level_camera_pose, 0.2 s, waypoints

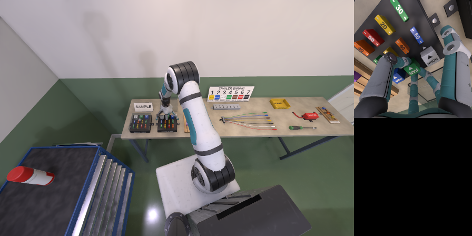R -83 821 609, 0 100 0, -1 0 100, 22, tips 0 -20 144, 89 -29 145, 8 17 145, -8 17 145, -90 -29 145. Base. Camera 1723, 0 81 58, 100 0 0
R479705402500600500499500600022t500500500i500500500m500500500r500500500l500500500 B500500500

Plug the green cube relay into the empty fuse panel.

R479704403500600500499500600024t500499500m501501500r499501500
